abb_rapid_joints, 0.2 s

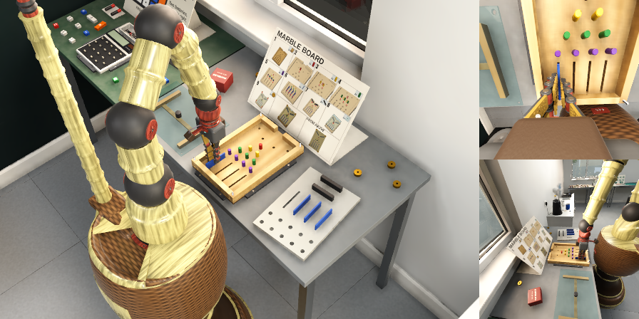R joints -23 -1 44 119 0 19 27, 357 135 45, 0 0 -100, -7 -100 0, 4. Torso joints 160. Camera -386 -840 1499, 42 48 -77, 71 -70 -5
MoveAbsJ [-22.5,-1.2,43.8,118.5,-0.3,18.6,26.8], vmax, fine, tool0;
g_MoveTo 3.8;
Set_torso [160.0];

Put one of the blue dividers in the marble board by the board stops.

MoveAbsJ [-22.6,-1.5,44.1,118.8,-1.2,17.8,27.7], vmax, fine, tool0;
g_MoveTo 0.0;
